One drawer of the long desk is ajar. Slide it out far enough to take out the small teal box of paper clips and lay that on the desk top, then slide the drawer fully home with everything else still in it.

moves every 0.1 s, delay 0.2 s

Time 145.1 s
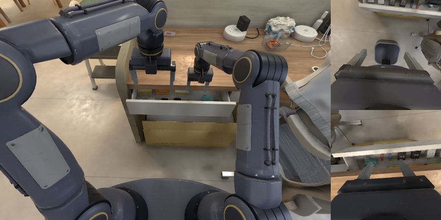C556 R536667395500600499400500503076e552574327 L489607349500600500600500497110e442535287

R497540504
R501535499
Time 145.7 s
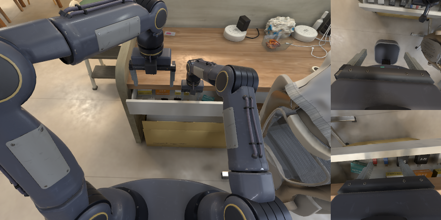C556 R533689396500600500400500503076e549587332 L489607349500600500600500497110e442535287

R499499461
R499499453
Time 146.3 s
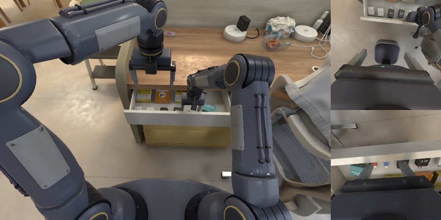C556 R532689373500600501400500503076e550570325 L489607349500600500600500497110e442535287

R499499471
R500498485
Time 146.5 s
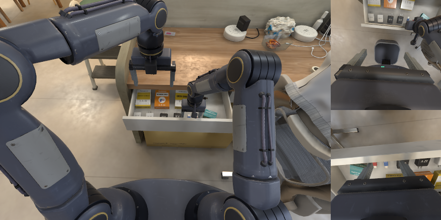C556 R532689364500600501400500503076e549566322 L489607349500600500600500497110e442535287

R500499493
hold
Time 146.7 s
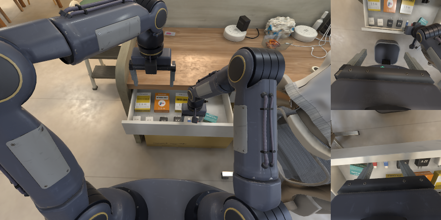C556 R532689361500600501400500503076e549565322 L489607349500600500600500497110e442535287

hold
R500494504
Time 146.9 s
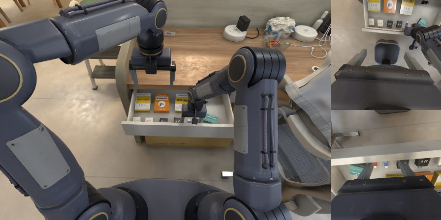C556 R532689360500600501400500503076e549564321 L489607350500600500600500497110e442535287

R501489511
R504485519499497499500
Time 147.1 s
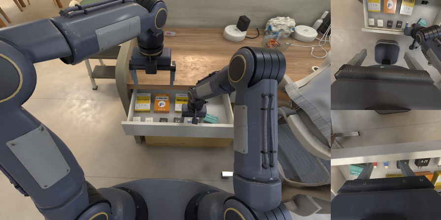C556 R532689361500600500400500503076e549564321 L489607350500600500600500497110e442535287

R509486520497493498500
R516492516493484496500
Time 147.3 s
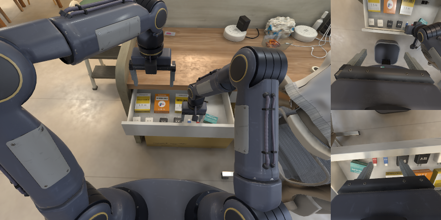C556 R533686365500600499400500501076e550564321 L489607350500600500600500497110e442535288

R522499509489476493500
R527503506487471492500
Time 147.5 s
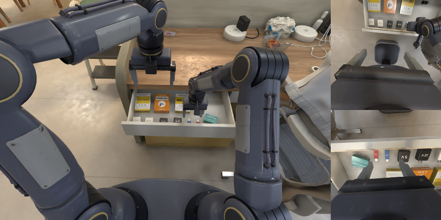C556 R536684368503600495400503492076e552566322 L489607350500600500600500497110e442535288

R528504505487470492500
R530504505487470492500
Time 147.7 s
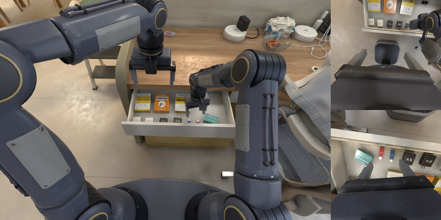C556 R541684370511599487404507471076e553570325 L489607350500600500600500497110e442535287

R529504505487470492500
R529504505487470492500
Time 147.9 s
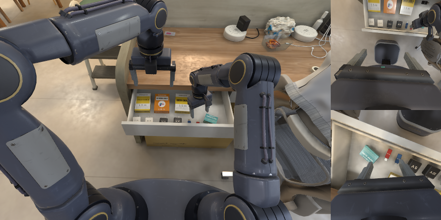C556 R547685371520596481414508450076e553575327 L489607350500600500600500497110e442535287

R529505506488471491500
R528507506488470491500
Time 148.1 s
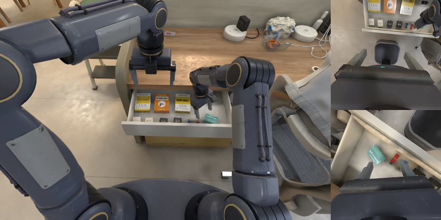C556 R553686372529593478427507432076e553579329 L489607349500600500600500497110e442535287

R524509505488472492500
R517512504491481495500
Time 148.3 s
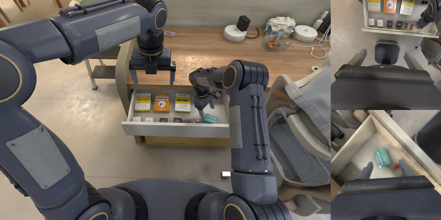C556 R559688374540589477443504418076e551583331 L489607349500600500600500497110e442535287

R509512502497492498500
R504508500500498499500
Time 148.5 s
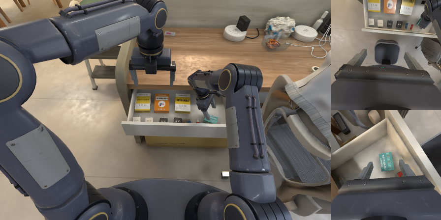C556 R563690375547585477457500410076e550587332 L489607349500600500600500497110e442535287

hold
hold
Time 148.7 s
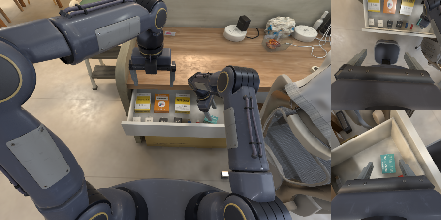C556 R564692375548585478458499409076e550588333 L489607349500600500600500497110e442535287

hold
hold
hold
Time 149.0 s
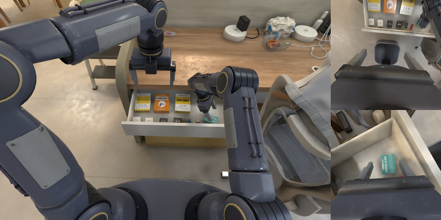C556 R564692375548585478458500409076e550588333 L489607349500600500600500497110e442535287

hold
R500498499
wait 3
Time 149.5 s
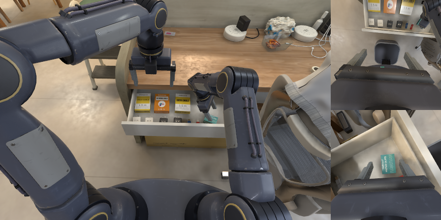C556 R564692375548585478458500409076e550588333 L489607349500600500600500497110e442535287

R499505497500499500500
R498511495500498500500
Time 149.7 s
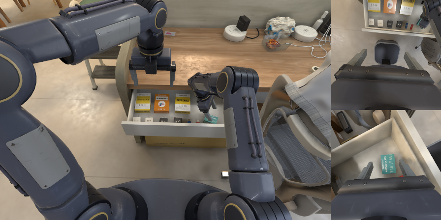C556 R564692375548585478458500409076e550588333 L489607349500600500600500497110e442535287

R498519495
R499524497500499500460
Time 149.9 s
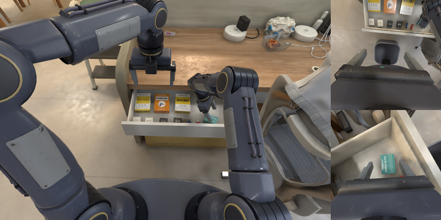C556 R564694374548585478459500409076e550589333 L489607349500600500600500497110e442535287

R501522498500500500460
R500516499501500500460
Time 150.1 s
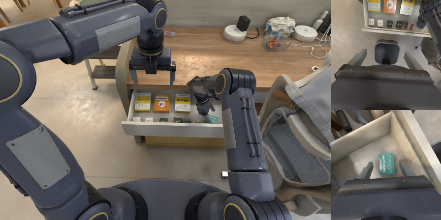C556 R563699373549585478460500408076e549593334 L489607349500600500600500497110e442535287

hold
R500502499500500500460
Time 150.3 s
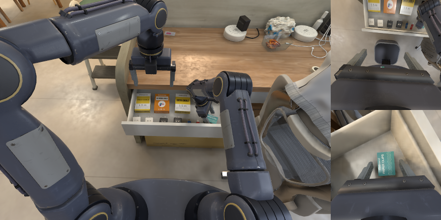C556 R563703373548585479460500408066e549595335 L489607349500600500600500497110e442535287

R500499500500500500460
R500500499500500500490
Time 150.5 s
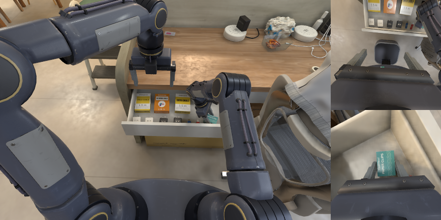C556 R564704373549585479460500408049e549596335 L489607349500600500600500497110e442535287

R500500499500500500490
R500499499500500500490
hold
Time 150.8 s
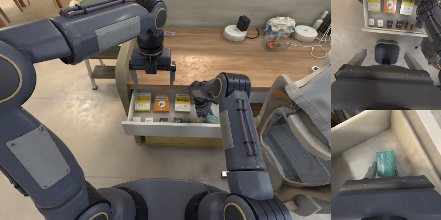C556 R564704373549585479460500408049e548596335 L489607349500600500600500497110e442535287

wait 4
R500493499
R500485500
R500473501500498500500
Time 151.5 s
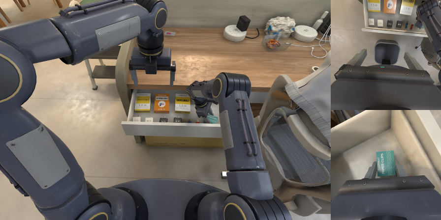C556 R564703373549585479460500408049e549595334 L489607349500600500600500497110e442535287

R500463502500496500500
R500452507500489500500
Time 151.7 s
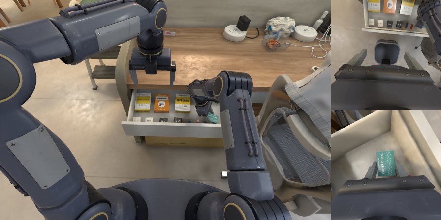C556 R564698373549585479461500408049e549591334 L489607349500600500600500497110e442535287

R501446512500482500500
R501443515500478500500
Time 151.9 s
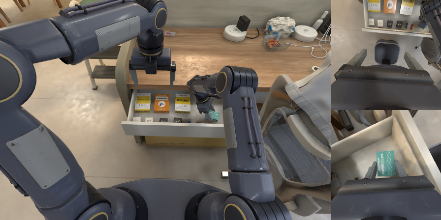C556 R564689375550585483467500406049e549584331 L489607349500600500600500497110e442535287

R501443517500477500500
R500450522500477500500
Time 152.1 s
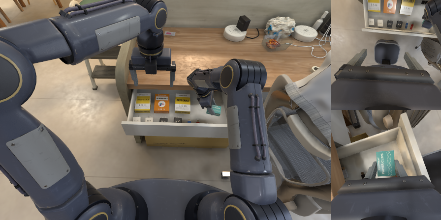C556 R564677378552585491482500402049e550575327 L489607349500600500600500497110e442535287

R499457532500475499500
R497473542500475499500
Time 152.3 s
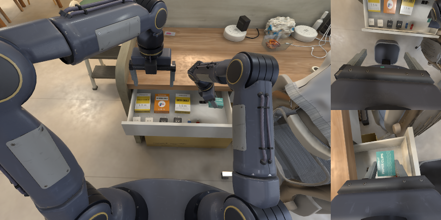C556 R564667382552585499499500400049e552568324 L489607349500600500600500497110e442535287

R496487552500476500500
R496500556500477500500
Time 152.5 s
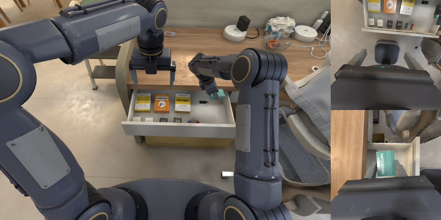C556 R563660391552585509517500401049e552567323 L489607350500600500600500497110e442535288

R495505558501477500500
R494507554501479500500
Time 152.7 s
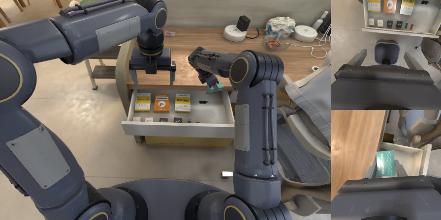C556 R562660403550585516533499406049e552573326 L489607350500600500600500497110e442535287

R495506548501481500500
R497505535501486500500
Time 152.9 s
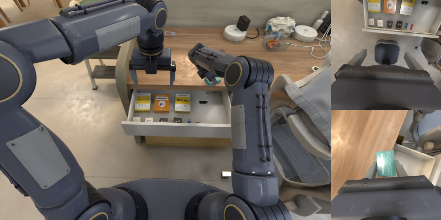C556 R561661414547585524547499412049e552581330 L489607349500600500600500497110e442535287

R498503522501491500500
R499502510
